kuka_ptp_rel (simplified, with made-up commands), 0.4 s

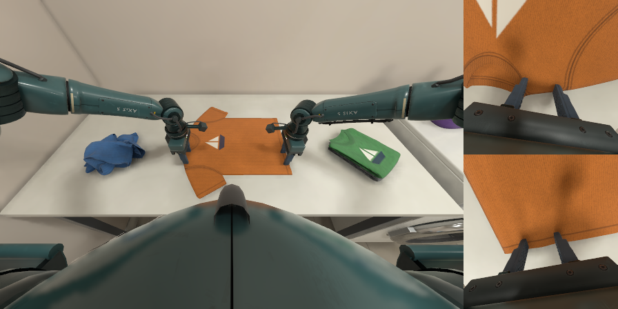R joints 97 37 -126 92 -85 58 -38, 479 -213 815, -1 0 -100, 100 0 -1, 49. L joints 98 32 -126 92 -84 58 -34, 480 179 821, 1 0 -100, -100 0 -1, 49. Torso joints 386. Base. Head 0 52. Camera 104 0 1306, 62 0 -79, 0 -100 0

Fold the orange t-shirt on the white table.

R: PTP_REL {A1 -0.09, A2 -0.03, A3 0.00, A4 -0.06, A5 -0.02, A6 -0.05, A7 -0.01}
L: PTP_REL {A1 -0.35, A2 -0.19, A3 -0.03, A4 -0.27, A5 -0.14, A6 -0.21, A7 0.03}
